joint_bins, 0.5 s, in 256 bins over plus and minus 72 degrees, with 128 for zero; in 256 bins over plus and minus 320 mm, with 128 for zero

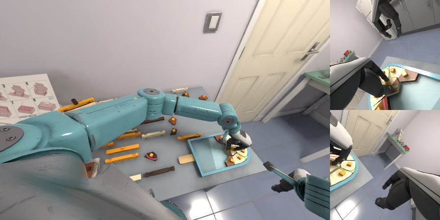R joints 105 52 -124 135 40 -87 126, 419 -258 93, 1 0 -100, 84 -55 0, 18, tips 16 24 125, 15 70 125, 7 44 74. L joints 78 5 -89 70 76 -45 -8, 506 -109 50, 0 0 -100, -31 95 0, 3, tips 16 -33 124, 16 -58 126, 7 -44 68. Torso joints 296. Base. Head 32 46. Camera 141 42 552, 59 37 -72, 53 -85 0

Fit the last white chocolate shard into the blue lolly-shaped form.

128 128 128 128 128 128 128 47 128 128 128 128 128 128 128 128 128 127 127 128 126 127 129 129 0 128 128 128 128 128 128 128 128 128 128 128 128 128 128 128
